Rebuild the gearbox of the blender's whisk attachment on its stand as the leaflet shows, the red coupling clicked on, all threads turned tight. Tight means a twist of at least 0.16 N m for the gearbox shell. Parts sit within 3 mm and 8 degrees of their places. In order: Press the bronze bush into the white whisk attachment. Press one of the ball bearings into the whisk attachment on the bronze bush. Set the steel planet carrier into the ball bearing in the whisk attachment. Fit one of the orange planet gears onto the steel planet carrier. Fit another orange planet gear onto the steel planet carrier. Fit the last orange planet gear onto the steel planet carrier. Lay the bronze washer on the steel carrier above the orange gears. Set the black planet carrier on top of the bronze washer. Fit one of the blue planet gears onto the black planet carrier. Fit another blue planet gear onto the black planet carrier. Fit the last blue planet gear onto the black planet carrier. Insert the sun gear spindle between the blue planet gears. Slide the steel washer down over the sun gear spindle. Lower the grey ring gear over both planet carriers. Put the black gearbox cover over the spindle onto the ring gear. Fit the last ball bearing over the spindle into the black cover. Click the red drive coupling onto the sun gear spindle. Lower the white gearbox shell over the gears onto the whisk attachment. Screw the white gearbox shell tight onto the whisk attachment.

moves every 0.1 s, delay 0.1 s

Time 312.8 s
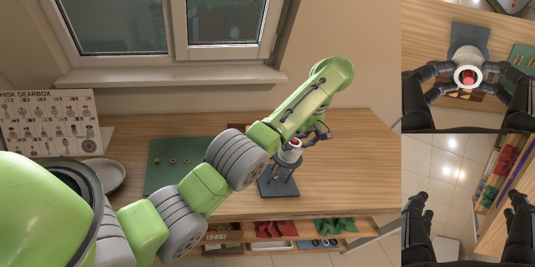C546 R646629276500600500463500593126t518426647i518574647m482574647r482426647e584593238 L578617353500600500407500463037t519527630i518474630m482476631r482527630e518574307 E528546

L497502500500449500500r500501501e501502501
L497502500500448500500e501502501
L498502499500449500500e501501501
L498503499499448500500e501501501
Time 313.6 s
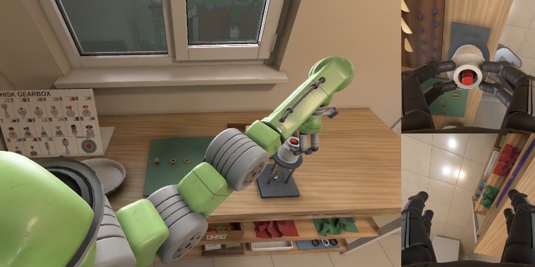C546 R646629276500600500463500593126t518426647i518574647m482574647r482426647e585593238 L578617353500600500525500403037t519527630i518474630m482475631r482526630e518574307 E528546

L498504499500462500500e500502501
L498504499500483500500
Lm500499502
hold
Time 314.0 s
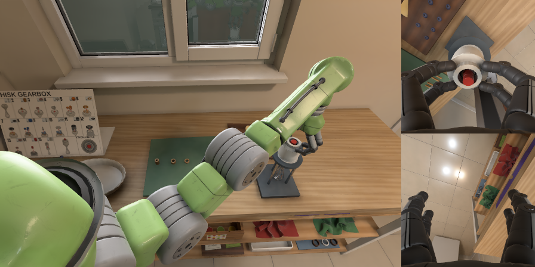C546 R647629276500600500463500593126t518426647i518574647m482574647r482426647e585593238 L577617353500600500564501423037t519527630i518474630m482475630r482526630e518574307 E528546

Lr500501502
Lt500495501i500505501m500505501r500496501
hold
Lt500495500i500499500m500505500r500495500
Li500498500m500501500r500501500
Lt500502500i500501500m500501500r500499500
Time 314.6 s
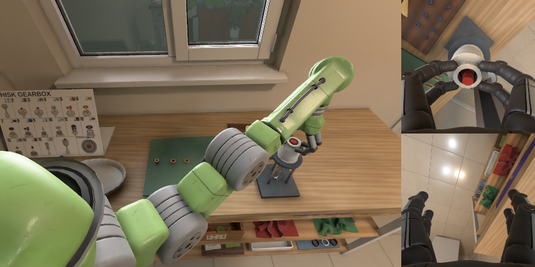C546 R647629276500600500463500593126t518426647i518574647m482574647r482426647e585593238 L577617353500600500564501423029t519522631i518477631m482478631r482525631e518574307 E528546

Lt500501499i500506498m500505498r500498499
Lt500498498i500509497m500508497r500494498
Lt500496498i500509497m500509497r500493498
L499503499500509500500i500507498m500507498
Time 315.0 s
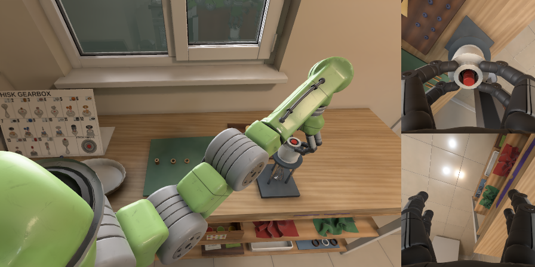C546 R647629276500600500463500593126t518426647i518574647m482574647r482426647e585593238 L577618353500600500564500423028t519523629i518479630m482480629r482522629e518574307 E528546

L499503499500522500500
L498503499500535500500
L498503499500547500500
L498503500499553500500
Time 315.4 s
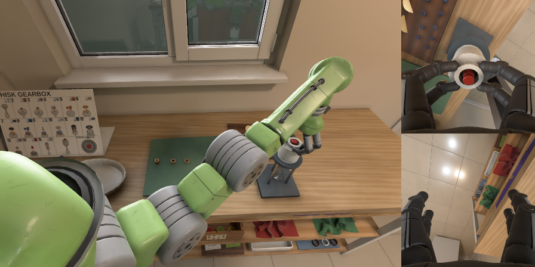C546 R646629276500600500463500593126t518426647i518574647m482574647r482426647e585593238 L578618353500600501530500405028t519523630i518479630m482480629r482522629e519577308 E528546

L498503500499554500500
L498504500500554500500e502504501
L498504499500554500500
L498504499500555500500
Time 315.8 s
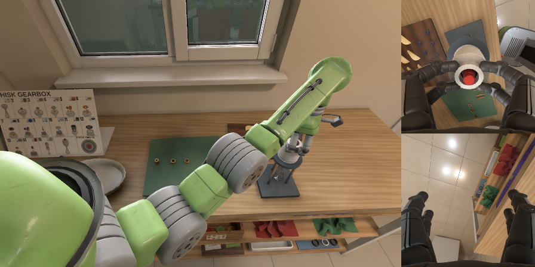C546 R646629276500600500463500593126t518426647i518574647m482574647r482426647e585593238 L578618353500600500452500413028t519523630i518479630m482480629r482522629e519579308 E528546

L498504499500555500500
L498504499500554501500
L498504499500554501500
L498504499499555501500
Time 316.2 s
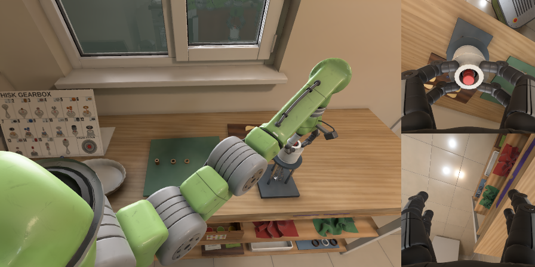C546 R647629276500600500463500593126t518426647i518574647m482574647r482426647e585593238 L578618353500600501403500475028t519523630i518479630m482480629r482522629e520583308 E528546

L497503499499555501500
L497502498500554500500
L496502498500554500500
L496502498500555500500
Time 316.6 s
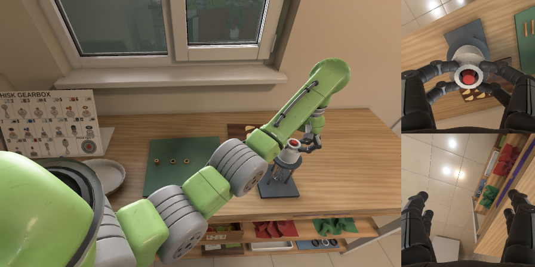C546 R646629276500600500463500593126t518426647i518574647m482574647r482426647e584593238 L578619353500600500411500545028t519523629i518479630m482480630r482521629e520584309 E528546

L496503499500555500500
L496503499500554500500
L496503499500554501500
L496503499500555501500
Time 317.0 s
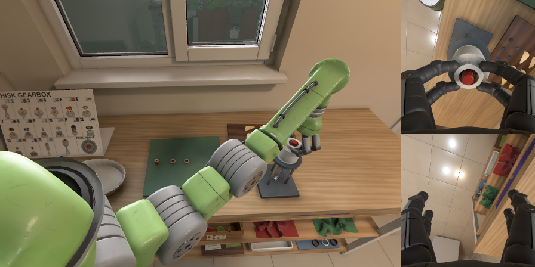C546 R646629276500600500463500593126t518426647i518574647m482574647r482426647e584593238 L578619353501600500482500598028t519523630i518479630m482480630r482521629e520584309 E528546

L496503500500554500500
L496503500500554500500
L496502500500554500500
L496502500500554500500
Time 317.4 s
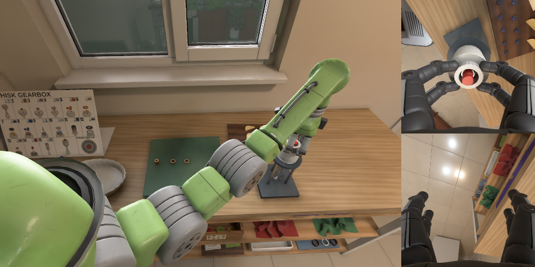C546 R646629276500600500463500593126t518426647i518574647m482574647r482426647e584593239 L578619353500600500559500581028t519523630i518479630m482480630r482522629e520584309 E528546

L496502501500555500500
L496502501500554500500
L497502501500553500500
L497502501500540500500
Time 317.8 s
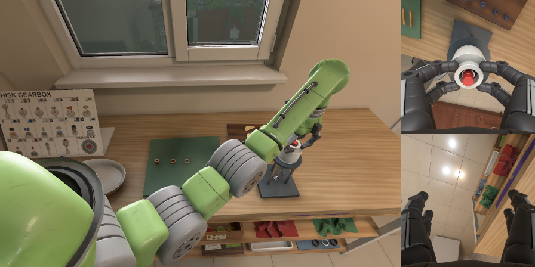C546 R646629276500600500463500593126t518426647i518574647m482574647r482426647e584593239 L577619353500600500599500512028t519523630i518479630m482480630r482522629e520584309 E528546

L497502500500519500500
hold
hold
L498499500
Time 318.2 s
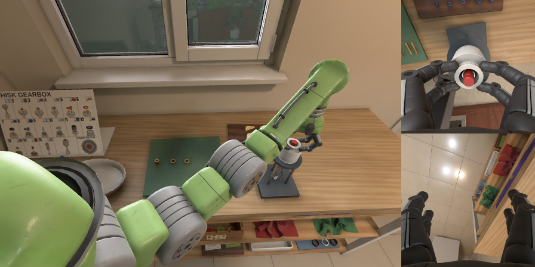C546 R646629276500600500463500593126t518426647i518574647m482574647r482426647e584593238 L577619353500600500599500486028t519523630i518479630m482480630r482522629e520585309 E528546

hold
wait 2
L498499499
hold
hold
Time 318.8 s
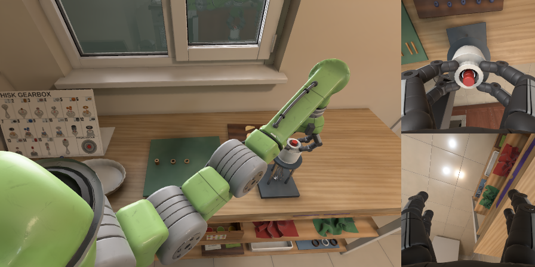C546 R646629276500600500463500593126t518426647i518574647m482574647r482426647e584593238 L577619353500600500599500486029t519524630i518479630m482480630r482522630e520584308 E528546

hold
Lm500505498r500496499
Lt500498499i500503498m500503499r500498499
Lt500501500i500499500m500499500r500501500
hold
Lt500502500i500498500m500498500r500502500
Lt500503500i500497500m500497500r500503500
Lt500503500i500497500m500497500r500503500
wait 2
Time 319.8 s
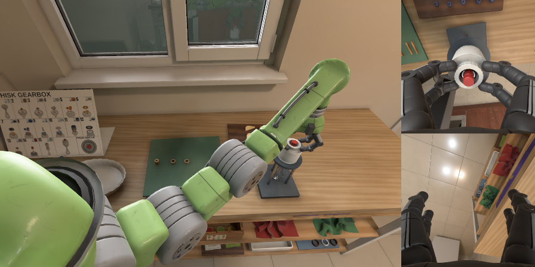C546 R646629276500600500463500593126t518426647i518574647m482574647r482426647e584593238 L577619353500600500599500486036t519527630i518475630m482477630r482525630e520584308 E528546

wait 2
L498500499500491500500
L497501500500479500500
L497501500500467500500r500499500
L498501499500457500500
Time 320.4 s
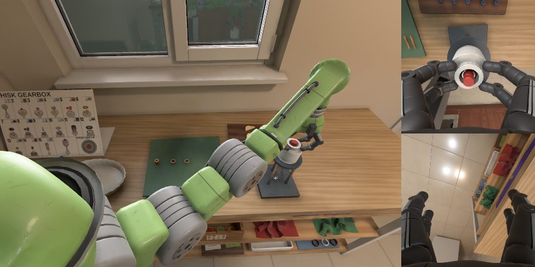C546 R646629276500600500463500593126t518426647i518574647m482574647r482426647e584593238 L577619353500600500600500501036t519528630i518475630m482476630r482526630e520584308 E528546

L498500499500453500500
L498500499500452500500i500499501
L499500499500451500500
L499500499500452500500i500498501m500499501
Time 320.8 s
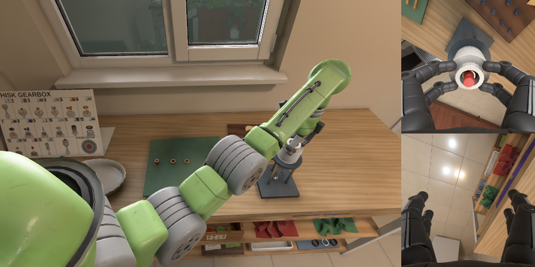C546 R646629276500600500463500593126t518426647i518574647m482574647r482426647e584593238 L577619353500600500570500571036t519528630i518475630m482476630r482525630e519578307 E528546

L498500499500452500500r500501500
L498500499500452500500e499495500
L498500499500452500500e501501501
L499500500501452500500e501502501
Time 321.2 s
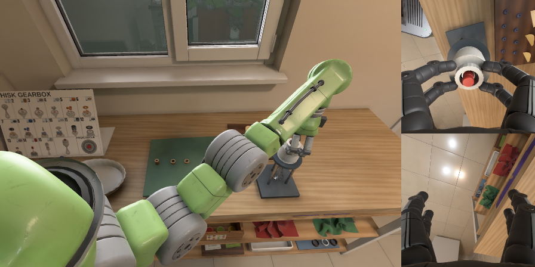C546 R646629276500600500463500593126t518426647i518574647m482574647r482426647e584593238 L577619353500600500505500600037t519528630i518475630m482476630r482526630e518575307 E528546

L499501500501452500500e501501501
L499501499500451500500e501501501
L499502499500452500500e501501501
L498502500500452500500e501501501
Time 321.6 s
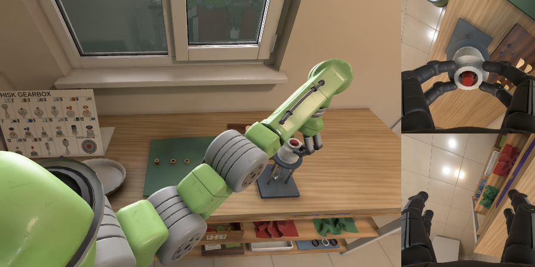C546 R647629276500600500463500593126t518426647i518574647m482574647r482426647e585593238 L578618353500600500436500577037t519528630i518475630m482476630r482526630e518575307 E528546

L498502500500452500500e501502501
L498503500500452500500e501503502
L498503500500466500500
hold
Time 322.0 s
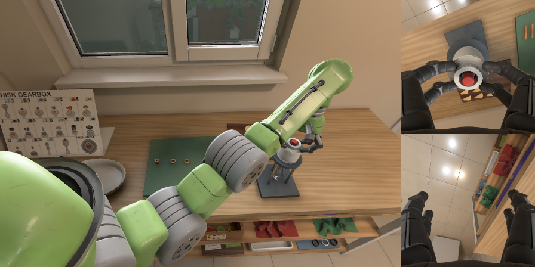C546 R646629276500600500463500593126t518426647i518574647m482574647r482426647e585593239 L578618353500600500403500523037t519528630i518475630m482476630r482526630e518575307 E528546

L497503500500498501500i500498502
hold
Lt499498501i500499502r500500501
Lt499494501i500504501m500504501r500496501
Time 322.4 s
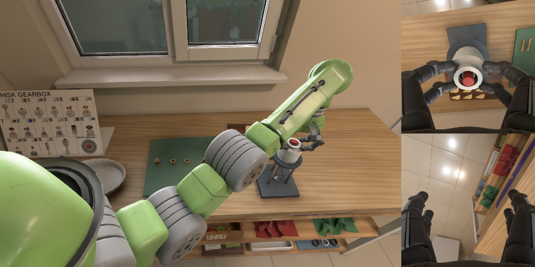C546 R646629276500600500463500593126t518426647i518574647m482574647r482426647e584593239 L578618353500600500401500511037t519527630i518474630m482475630r482526630e518575307 E528546

hold
Lt500496500i500505500m500502500r500496500
Lt500497500i500505500m500499500r500498500
Li500505500r500501500
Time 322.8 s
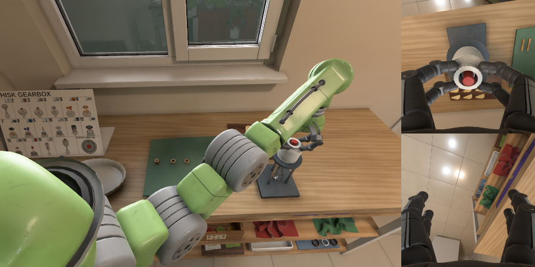C546 R646629276500600500463500593126t518426647i518574647m482574647r482426647e584593239 L578618353500600501401500511026t518521630i518479630m482476630r482523630e518575307 E528546

Lt500498500
Lt500497500i500499500
Lt500501500i500501500m500501500r500499500
Lt500498499i500506498m500506498r500493498
L498503500t500495498i500511496m500511496r500489496
Lt500493497i500513495m500513495r500488495
hold
L498503500500510500500
